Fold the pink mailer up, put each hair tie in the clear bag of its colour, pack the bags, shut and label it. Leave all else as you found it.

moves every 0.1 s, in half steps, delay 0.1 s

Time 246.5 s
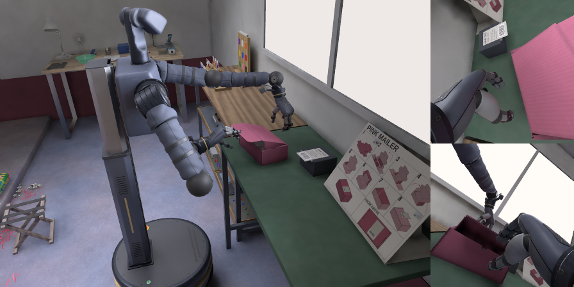C528 R513678588584543532540410515039t515497625i521552625m504552625r488552622l472590609e477671489 L569679617481597518443474578061t515491624i523415625m506415625r490460566l478461560e491628651

Rt500502499l500495500 L498500501
Rt500503500l500495500
Rt500506500l500495500
Rt500506500l500495500
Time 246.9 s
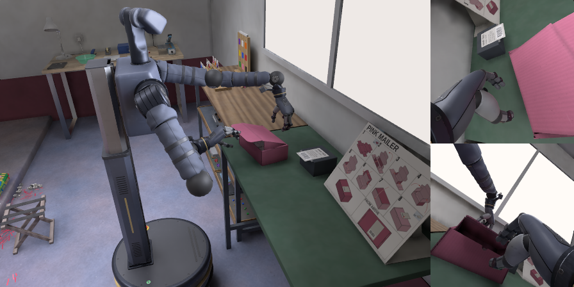C528 R513678588584543532540410515035t515500624i521551625m504551626r488551622l473584609e477671489 L569679617481597518443474578061t515491624i523415625m506415625r490460566l478461560e491628652

Rt500506500l500495500
Rt500509500l500495500
Rt500512500l500495500
Rt500512500l500495500
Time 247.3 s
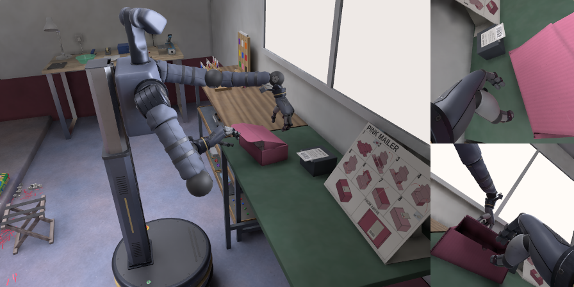C528 R513678588584543532540410515026t515509624i521551625m504551626r488551622l472578609e477671489 L569679617481597518443474578061t515491624i523415625m506415625r490460566l478461560e491628652

R497498499t500511500l500495500
Rt500510500l500495500
Rt500509500l500495500
Rt500508500l500495500
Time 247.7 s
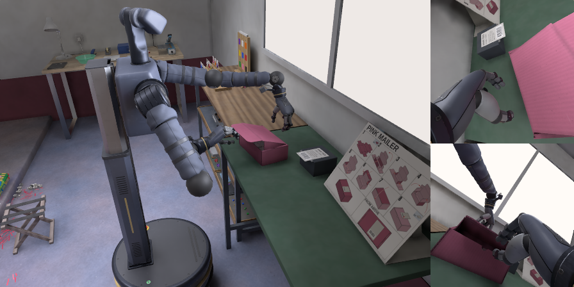C528 R512677588584543532540410515012t515523625i521551625m504551626r488551622l472571609e477671489 L569679617481597518443474578061t515491624i523415625m506415625r490460566l478461560e491628652

Rt500508500l500495500
Rt500507500l500495500
Rt500507500l500495500
R493498497t500507500l500495500 L490510499
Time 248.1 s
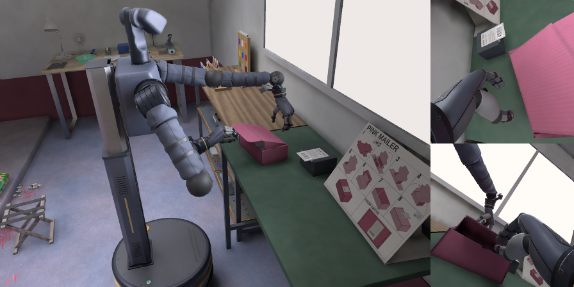C528 R512678588584543532540410515003t515532625i521551625m504551626r488551622l472565609e477671489 L569679617481597518443474578061t515491624i523415625m506415625r490460566l478461560e491628652

R484496493t500506500l500495500 L475522497500496500500
R486488492500496500500t500506500l500495500 L469526495
R497480495499494498500t500506500l501495500 L471524494500496500500
R502482496t500505498i500498499m500499499l501493500 L480524493
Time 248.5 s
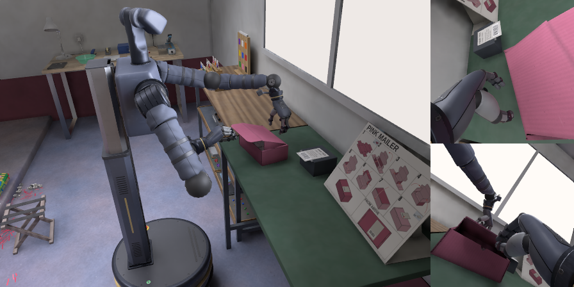C528 R510676587584543534540410516000t515539625i521551625m504551626r488551622l472559609e476670487 L564683616481597518441474577061t515491624i523415625m506415625r490460566l478461560e488634658

R502492499500498500500t501511496i500493498m500497498 L488522496
Rt501515494i499491497m500496498 L493520497
R500500500t501505499i499496499m500499500l500499500 L497516499
Rt501502499i499497499 L497518502
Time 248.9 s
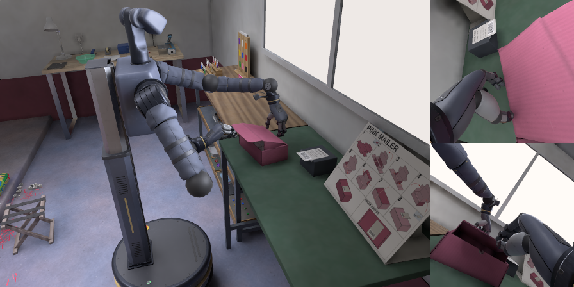C528 R510674586584543535539410517000t515543624i521551626m504549625r488551622l473553609e477669486 L561687615481597518441474576062t514492624i523415625m506415625r490460566l478461560e487636658

Rt501502499 Lt502497500
Ri500497499 Lt503497500
Lt503496500
Lt504496501
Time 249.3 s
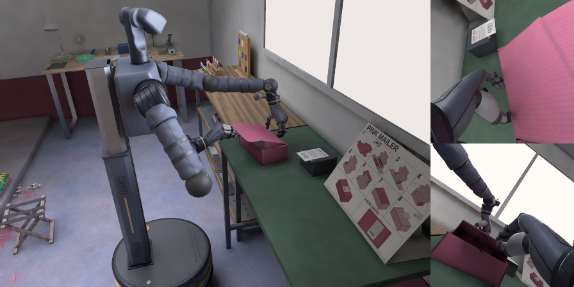C528 R510674586584543535539409517000t515541624i521551626m504549625r488551622l473553609e477670486 L561687615480596519441473576062t513493624i523415625m506415625r490460566l478461560e487636658

L498516504t504495501
hold
Lt504495501
hold
Lt505494501
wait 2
Lt505494500
R504502502 Lt505493500
hold
Lt506493500
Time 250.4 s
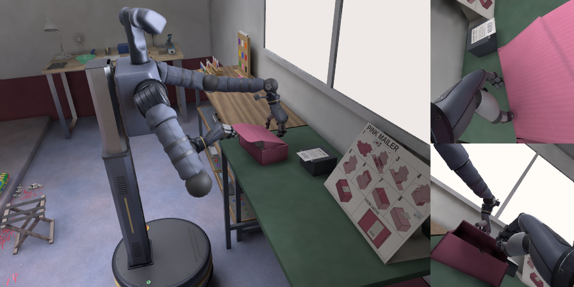C528 R510674587584543535539409517000t515541624i521551626m504549625r488551622l473553609e477670486 L561687615480596519441473576062t514492624i523415625m506415625r490460566l478461560e487636657

R503500501
Lt506493500
R503500501499500503500t500503499i500498499
R505500501496500509500t500500499i500501500m500502500r499502500l500502500
R509498504493500516500t500497500i500504500m500505500r499504500l500505500 Lt506492500
R509496504492500519500t500496500i500506500m500507500r500505500l500506500
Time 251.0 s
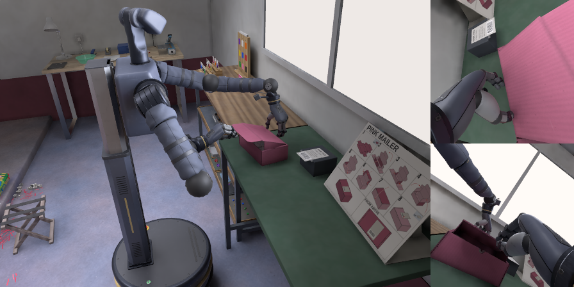C528 R511674587581547534543412518000t515540624i521552626m504550625r488552622l473554609e477669486 L561687615480596519441473576061t514492624i523415625m506415625r490460566l478461560e487636657

R508498505493500516500t501497501i500504500r500504500l500504500e512494504
R507498503493500516500
R508498502492500519500
R509498504492500519500
